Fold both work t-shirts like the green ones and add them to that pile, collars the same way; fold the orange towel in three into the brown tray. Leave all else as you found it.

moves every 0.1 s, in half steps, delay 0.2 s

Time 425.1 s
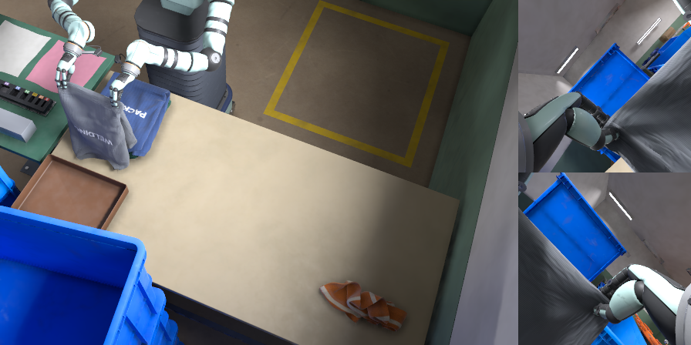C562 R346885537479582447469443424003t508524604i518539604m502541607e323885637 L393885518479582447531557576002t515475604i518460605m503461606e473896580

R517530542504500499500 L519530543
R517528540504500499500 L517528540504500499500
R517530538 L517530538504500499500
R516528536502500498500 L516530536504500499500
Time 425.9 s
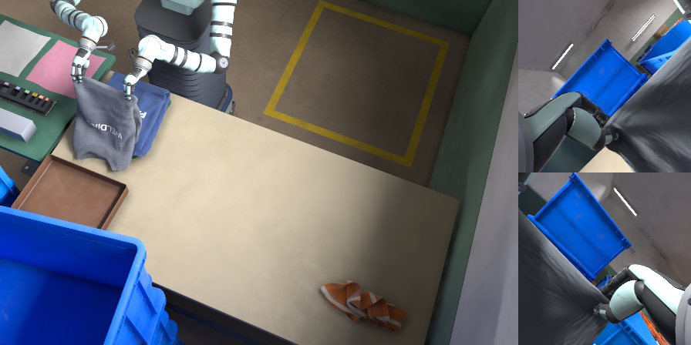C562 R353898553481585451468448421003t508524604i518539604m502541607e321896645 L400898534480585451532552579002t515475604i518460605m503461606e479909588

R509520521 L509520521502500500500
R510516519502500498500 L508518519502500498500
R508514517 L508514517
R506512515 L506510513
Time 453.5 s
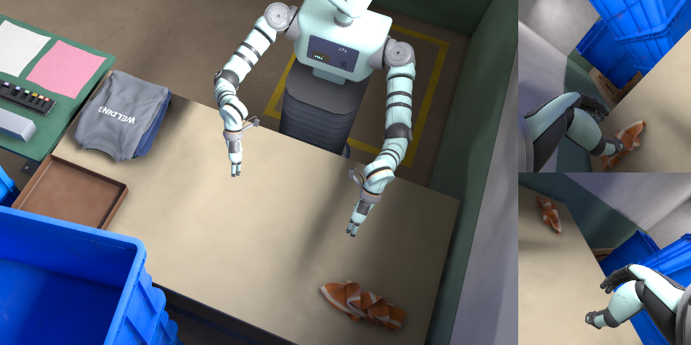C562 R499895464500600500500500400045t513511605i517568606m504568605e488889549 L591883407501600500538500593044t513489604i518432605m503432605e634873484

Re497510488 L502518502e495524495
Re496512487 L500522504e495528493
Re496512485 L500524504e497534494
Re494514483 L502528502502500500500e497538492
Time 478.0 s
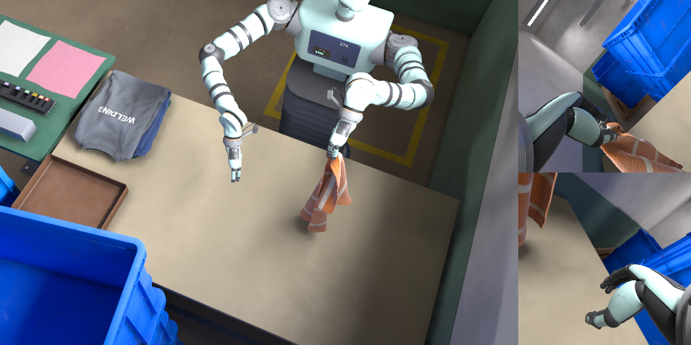C562 R498905463500600500500500400045t513511605i517568606m504568605e475864557 L567825436493598484537517591001t511473605i518460605m503458606e638823491

L502496502
hold
hold
hold
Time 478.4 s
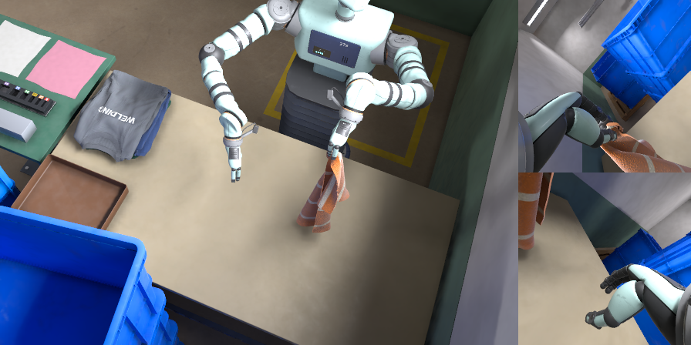C562 R498905464500600500500500400045t513511605i517568606m504568605e475864557 L566825436493599484537517591001t511473605i518460605m503458606e637823491

hold
hold
hold
hold
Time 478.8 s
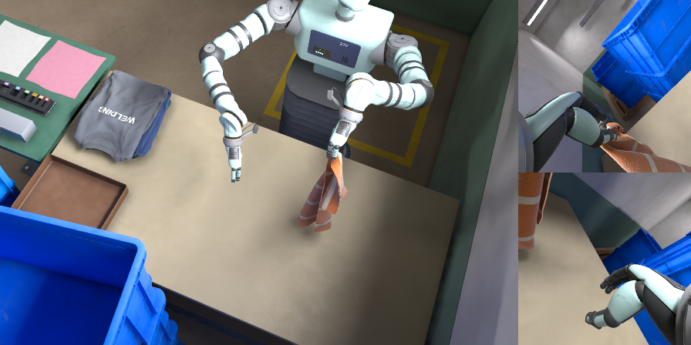C562 R498905464500600500500500400045t513511605i517568606m504568605e475864557 L566825436493599484537517591001t511473605i518460605m503458606e637823491

hold
hold
hold
hold
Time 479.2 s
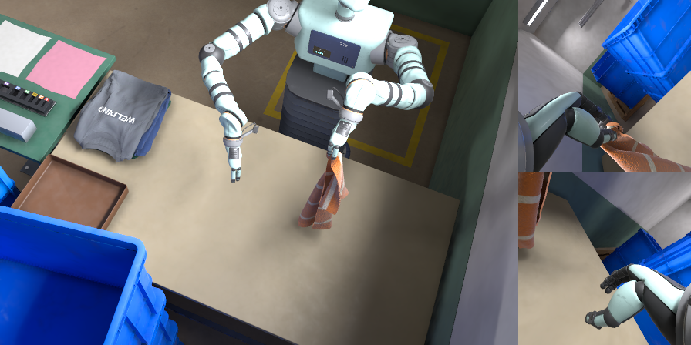C562 R498905463500600500500500400045t513511605i517568606m504568605e475864557 L567825436493599484537517591001t511473605i518460605m503458606e637823491

hold
hold
hold
hold
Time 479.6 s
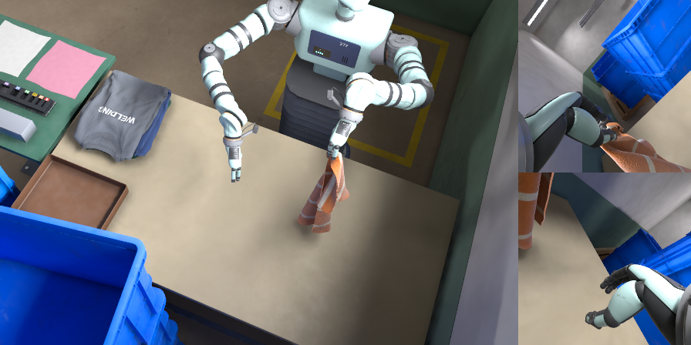C562 R498905464500600500500500400045t513511605i517568606m504568605e475864557 L567825436493599484537517591001t511473605i518460605m503458606e637823491

hold
hold
hold
hold
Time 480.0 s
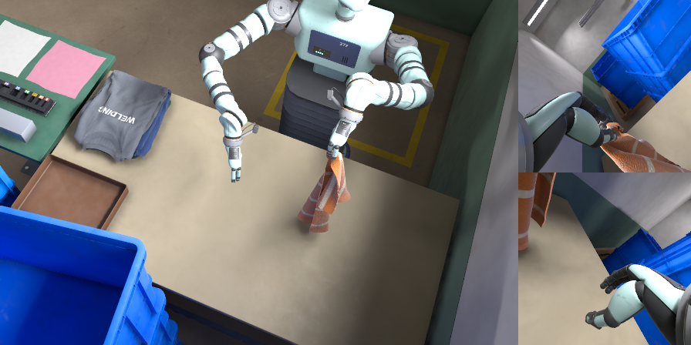C562 R498905464500600500500500400045t513511605i517568606m504568605e475864557 L567825436493599484537517591001t511473605i518460605m503458606e637823491

hold
hold
hold
hold
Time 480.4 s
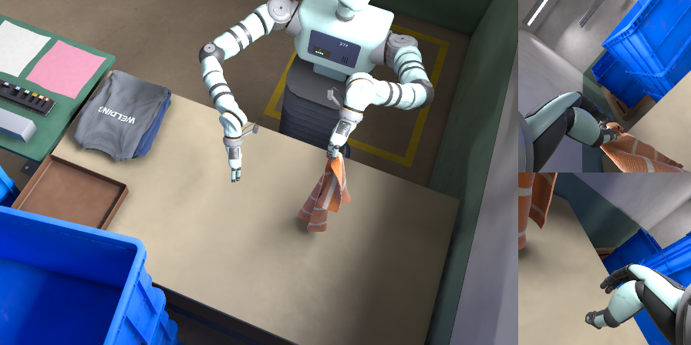C562 R498905464500600500500500400045t513511605i517568606m504568605e475864557 L567825436493599484537517591001t511473605i518460605m503458606e637823491

hold
hold
hold
hold
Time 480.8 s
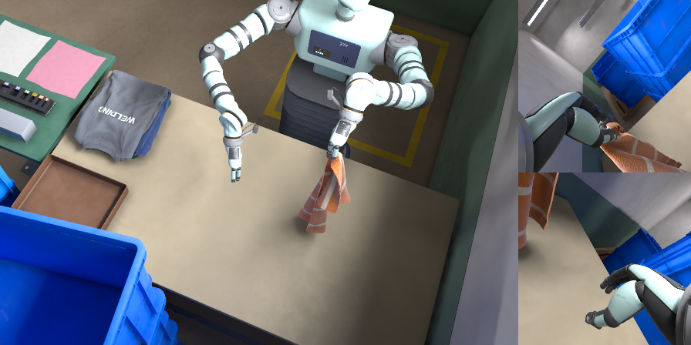C562 R498905464500600500500500400045t513511605i517568606m504568605e475864557 L567825436493599484537517591001t511473605i518460605m503458606e637823491

hold
hold
hold
hold
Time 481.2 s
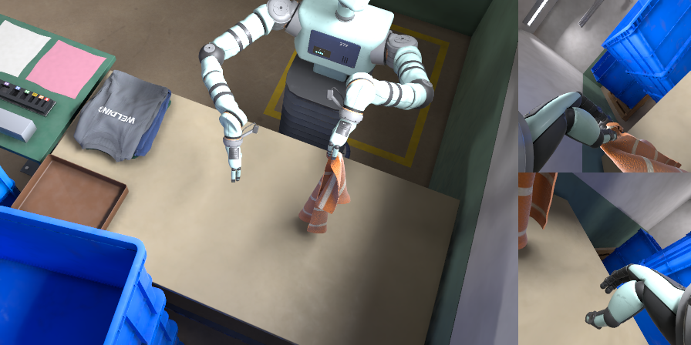C562 R498905464500600500500500400045t513511605i517568606m504568605e475864557 L567825436493599484537517591001t511473605i518460605m503458606e637823491

hold
hold
hold
hold
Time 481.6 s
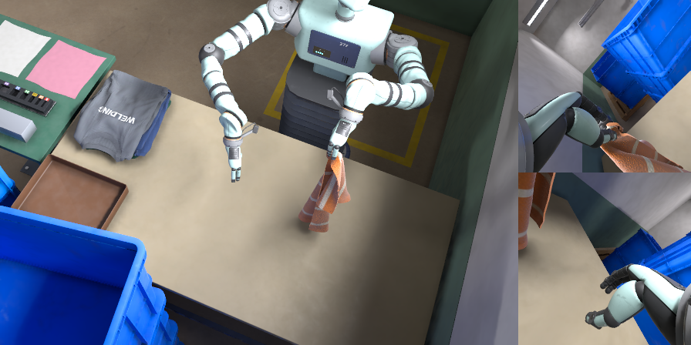C562 R498905464500600500500500400045t513511605i517568606m504568605e475864557 L567825436493599484537517591001t511473605i518460605m503458606e637823491

hold
hold
hold
hold
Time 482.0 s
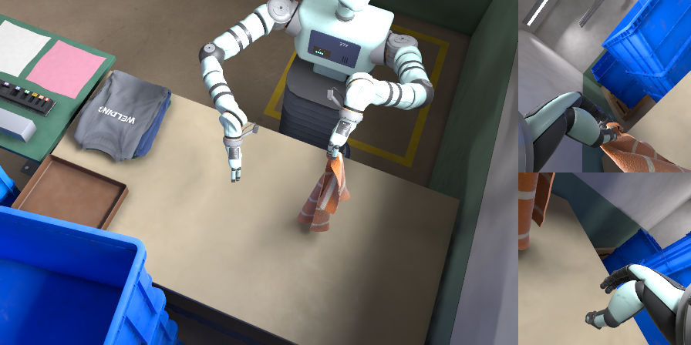C562 R498905464500600500500500400045t513511605i517568606m504568605e475864557 L567825436493599484537517591001t511473605i518460605m503458606e637823491

hold
hold
hold
hold
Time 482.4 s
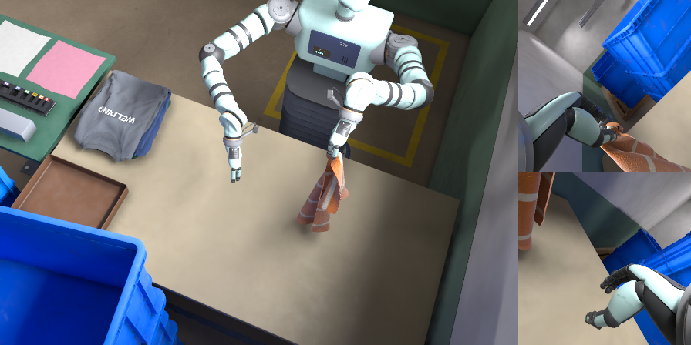C562 R498905464500600500500500400045t513511605i517568606m504568605e475864557 L567825436493599484537517591001t511473605i518460605m503458606e637823491

hold
hold
hold
hold
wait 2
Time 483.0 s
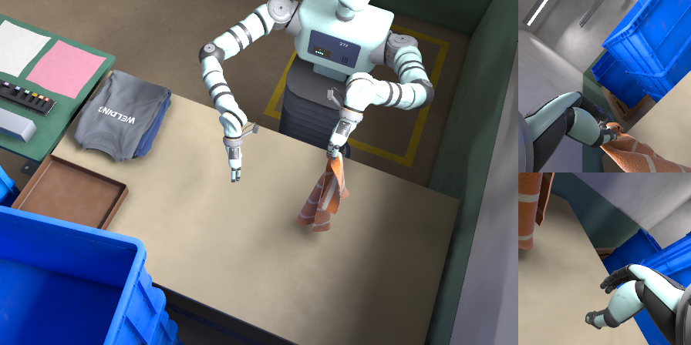C562 R498905464500600500500500400045t513511605i517568606m504568605e475864557 L567825436493599484537517591001t511473605i518460605m503458606e637823491

hold
hold
hold
hold
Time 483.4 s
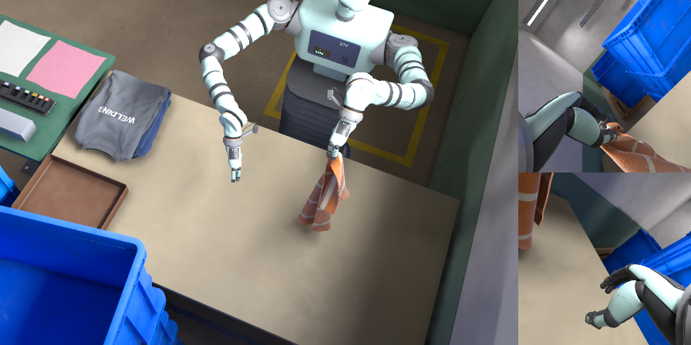C562 R498905464500600500500500400045t513511605i517568606m504568605e475864557 L567825436493599484537517591001t511473605i518460605m503458606e637823491

hold
hold
hold
hold
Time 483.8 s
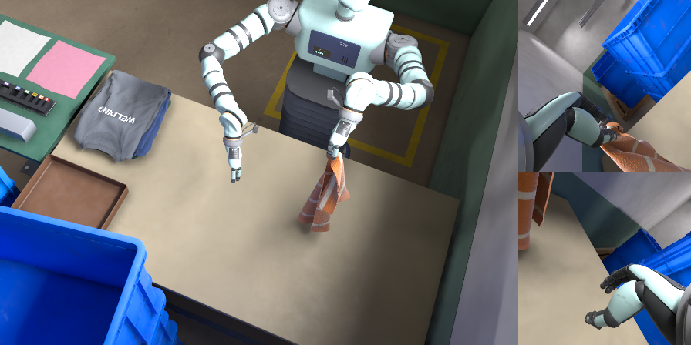C562 R498905464500600500500500400045t513511605i517568606m504568605e475864557 L567825436493599484537517591001t511473605i518460605m503458606e637823491

hold
hold
hold
hold
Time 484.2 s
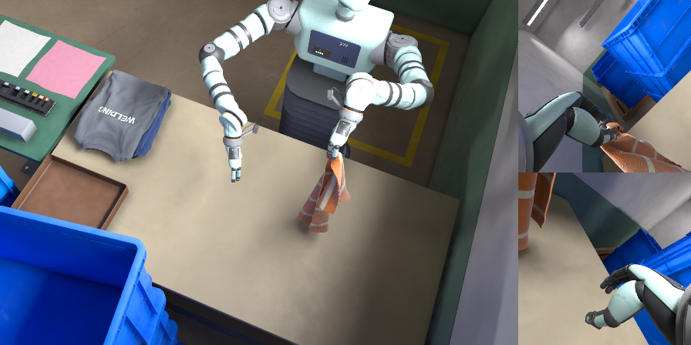C562 R498905464500600500500500400045t513511605i517568606m504568605e475864557 L567825436493599484537517591001t511473605i518460605m503458606e637823491

hold
hold
hold
hold
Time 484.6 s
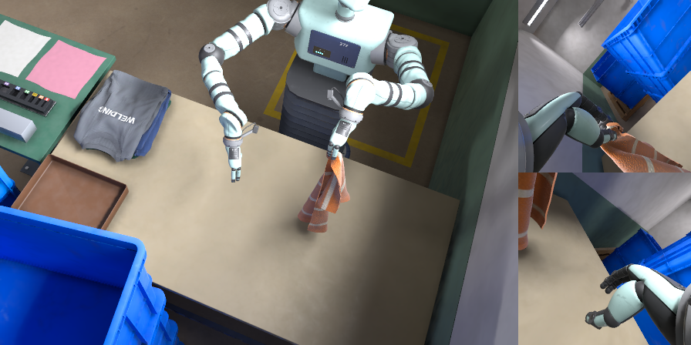C562 R498905464500600500500500400045t513511605i517568606m504568605e475864557 L567825436493599484537517591001t511473605i518460605m503458606e637823491

hold
R504498502500502498500t500496500i500504500m500504500 L501496508
R506502503500502496500t500491500i500509500m500509500 L499496512
R508504503499502496500 L496496516
R508506503499502494500m500505500 L496496518
R508508503499502492500 L496496520
R510508501499502490500 L493498523
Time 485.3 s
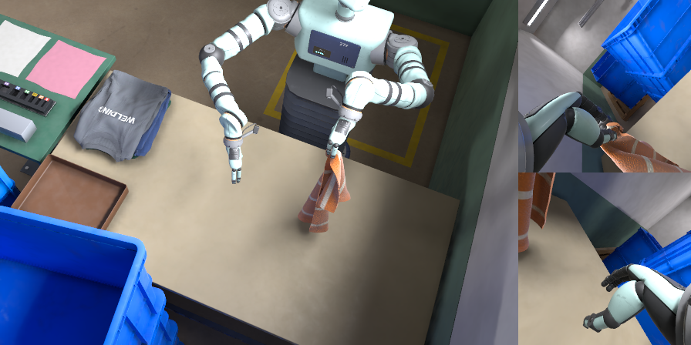C562 R499906463502600500499500400058t512504605i517575606m504575605e475865557 L566825438493598484537517591001t511473605i518460605m503458606e637822491

R514510502499502490500 L493498525
R514512502499502490500 L493496527
R516514502499502488500 L491496527500498500500
R516516502500502486500 L490496529
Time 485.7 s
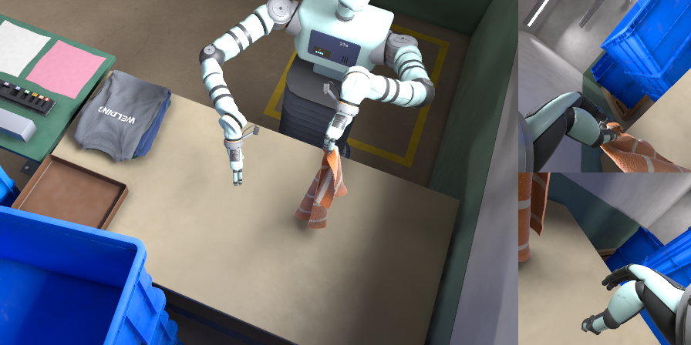C562 R502908463510600499497499400062t512502605i517576606m504576605e475867558 L564825442493598484537517591001t511473605i518460605m503458606e638822492

R518516502500504486500 L490496529
R518518502500504486500 L493498527
R520518500500504486500 L493498523
R520518500500504486500 L493496521
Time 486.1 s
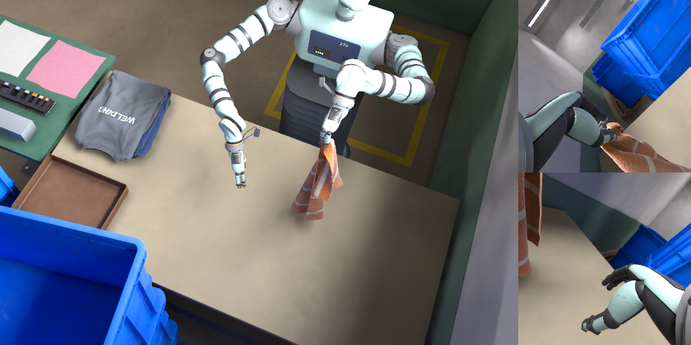C562 R506913463521598499495500400062t512502605i517576606m504576605e476872558 L561825448494598484536518591001t511473605i518460605m503458606e637820493

R520518502498502486500 L495496522
R520518502498502486500 L496496520
R522518501498504486500 L496498520
R522518501498504486500 L496500518
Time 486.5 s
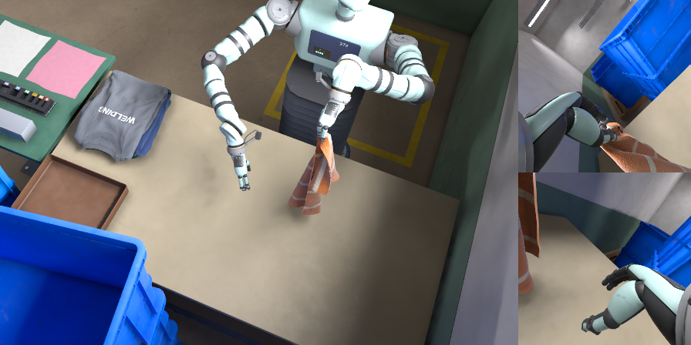C562 R510918463532595498493500400062t512502605i517576606m504576605e477876559 L559825453494598484536517591001t511473605i518460605m503458606e637819493

R522520501498504486500 L498500518
R524520501497504488500 L498500516
R524520501499504488500 L498500514
R524520501500504486500 L496502514
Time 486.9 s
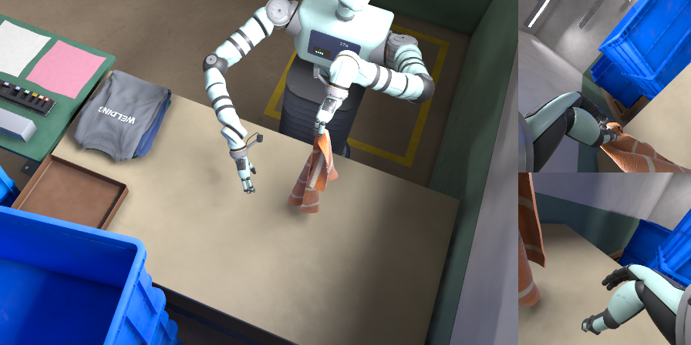C562 R514922463541591496490500401062t512502605i517576606m504576605e478880559 L558825456494598484536517591001t511473605i518460605m503458606e637818493

R524520499498502486500 L496502514
R522520499498502486500 L499504512
R520518500498504486500 L499504508
R520518500498506486500 L500506504
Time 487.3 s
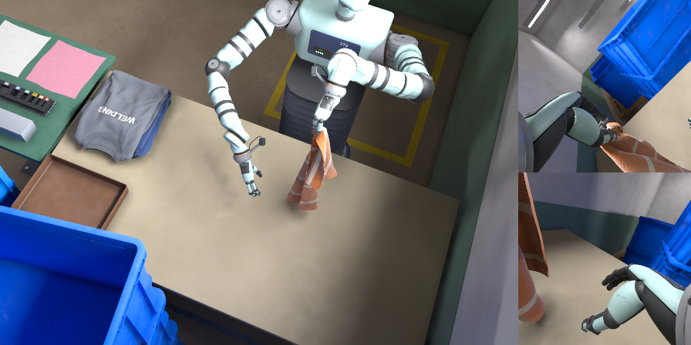C562 R520927462550587494488500401062t512502605i517576606m504576605e480885559 L557826458494598484536517591001t511473605i518460605m503458606e636818494

R520518498497506488500 L500510504
R520518498497504488500 L500516504
R518514498497504488500 L502520502
R516514500497504490500 L502520502
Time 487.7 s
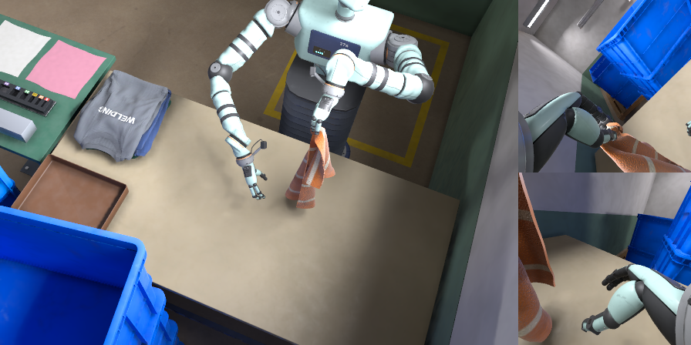C562 R524932462558581491484500401062t512502605i517576606m504576605e483890560 L556829459494598484537517591001t511473605i518460605m503458606e637819493

R514512500497504490500 L500520502
R512508499497504492500 L500520502
R510506501497504494500 L500516500
R510506501499502494500 L502514500
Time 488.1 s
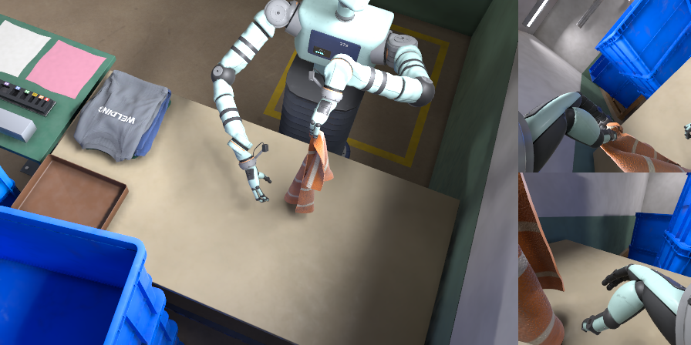C562 R528935461565575488481500402062t512502605i517576606m504576605e485895560 L556834459494598484536517591001t511473605i518460605m503458606e638821492

R508504501499502494500 L502512502
R506502501 L502508500
R504500502500500498500
hold
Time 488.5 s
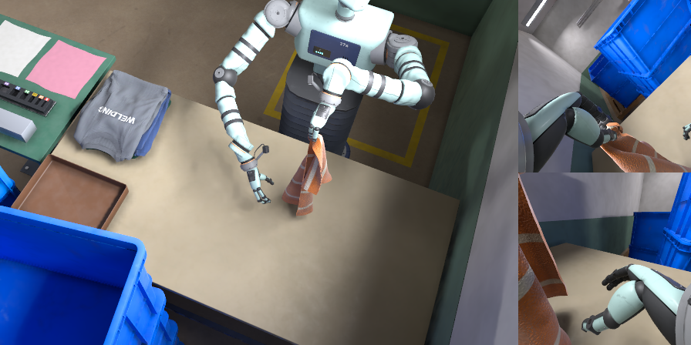C562 R530937460569571485479500402062t512502605i517576606m504576605e487897561 L556838459494598484536517591001t511473605i518460605m503458606e638823491

R502496502
hold
hold
hold
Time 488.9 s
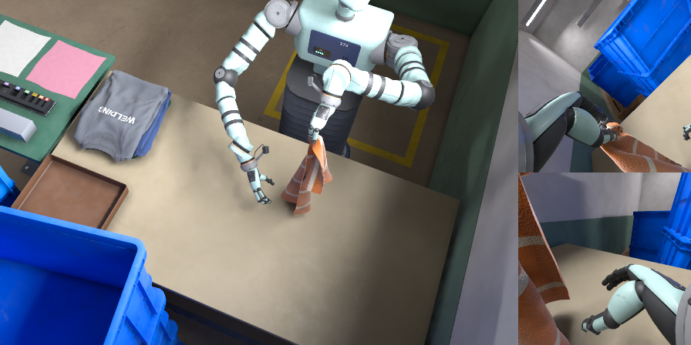C562 R530938460569571485479500402062t512502605i517576606m504576605e487898561 L556839458494598484536517592001t511473605i518460605m503458606e638823491

hold
hold
hold
hold
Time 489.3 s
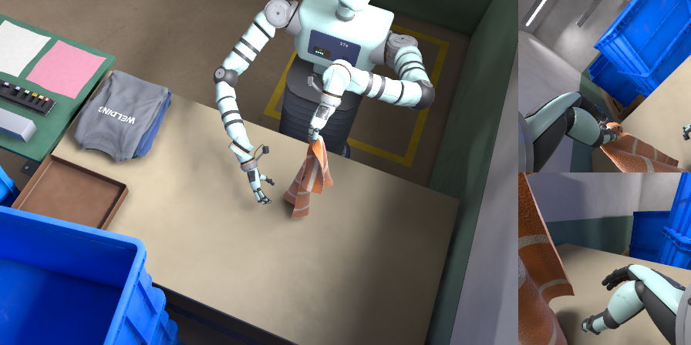C562 R530938460569571485479500402062t512502605i517576606m504576605e487897561 L556839458494598484536517591001t511473605i518460605m503458606e638823491

hold
hold
hold
hold
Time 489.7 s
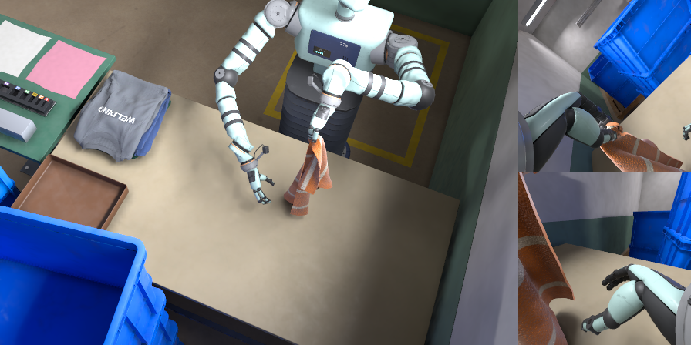C562 R530938460569571485479500402062t512502605i517576606m504576605e487897561 L556839458494598484536517591001t511473605i518460605m503458606e638823491

hold
hold
hold
hold
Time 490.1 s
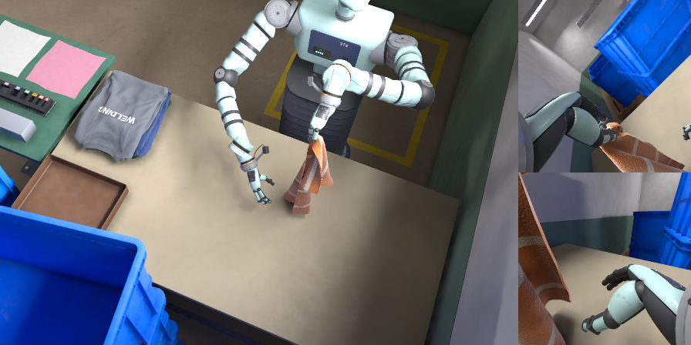C562 R530938460569571485479500402062t512502605i517576606m504576605e487897561 L556839458494598484536517591001t511473605i518460605m503458606e638823491

hold
hold
hold
hold
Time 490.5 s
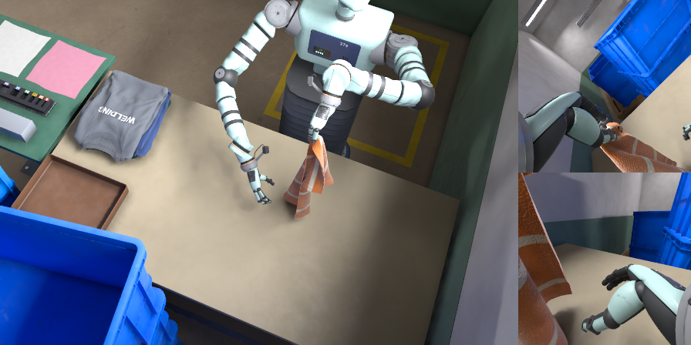C562 R530938460569571485479500402062t512502605i517576606m504576605e487897561 L556839458494598484536517591001t511473605i518460605m503458606e638823491

hold
hold
hold
hold
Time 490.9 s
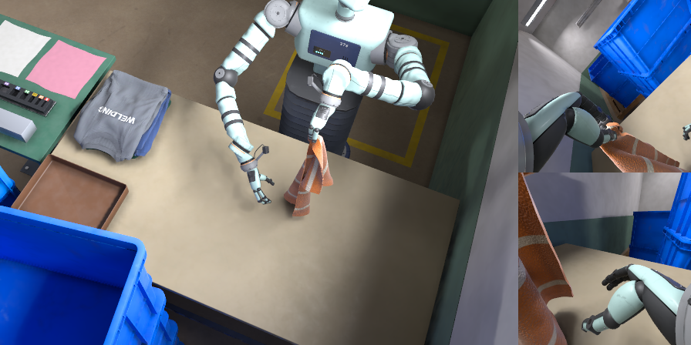C562 R530938460569571485479500402062t512502605i517576606m504576605e487897561 L556839458494598484536517591001t511473605i518460605m503458606e638823491

hold
hold
hold
hold
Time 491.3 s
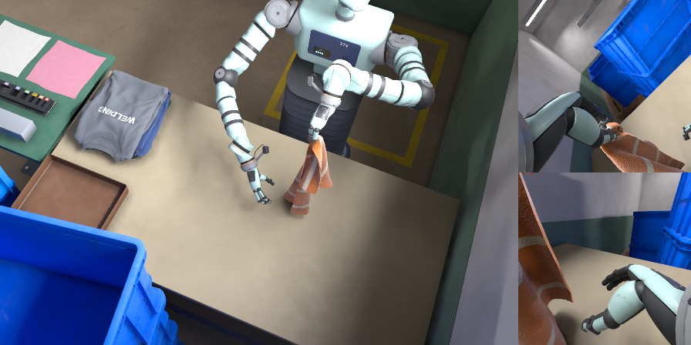C562 R530938460569571485479500402062t512502605i517576606m504576605e487897561 L556839458494598484536517591001t511473605i518460605m503458606e638823491

hold
hold
hold
hold
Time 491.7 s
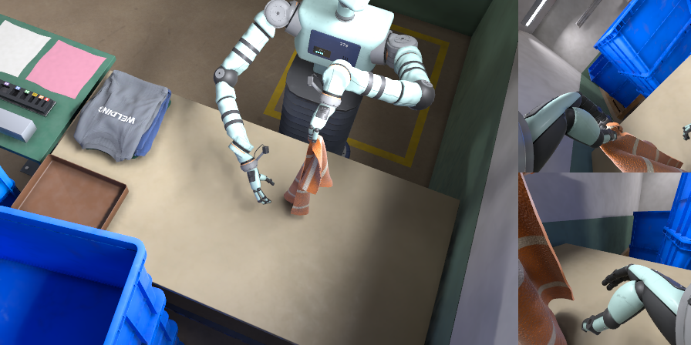C562 R530938460569571485479500402062t512502605i517576606m504576605e487897561 L556839458494598484536517591001t511473605i518460605m503458606e638823491

hold
hold
hold
hold
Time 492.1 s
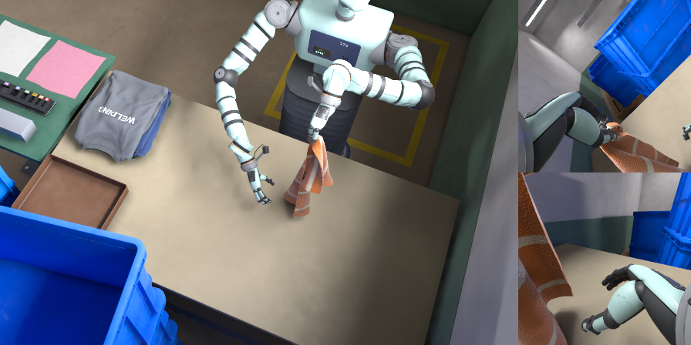C562 R530938460569571485479500402062t512502605i517576606m504576605e487897561 L556839458494598484536517591001t511473605i518460605m503458606e638823491

hold
hold
hold
hold
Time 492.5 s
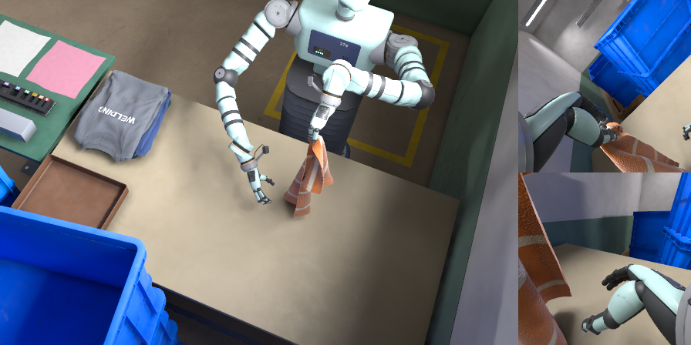C562 R530938460569571485479500402062t512502605i517576606m504576605e487897561 L556839458494598484536517591001t511473605i518460605m503458606e638823491

hold
hold
hold
hold
